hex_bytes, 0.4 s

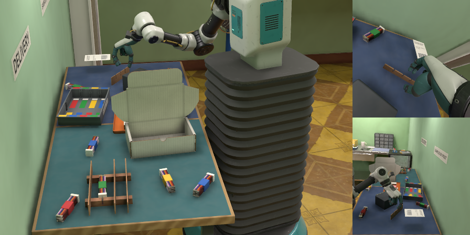R -237 808 2099, 0 100 0, -89 0 45, 42, tips 15 19 124, 24 75 125, 6 75 125, -10 40 66, -21 39 60. Base. Camera 881, 0 46 89, 100 1 0

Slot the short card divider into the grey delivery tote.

8B78A797F8028007E3B3F8008618008007908008007A6800800800800800800800800800800
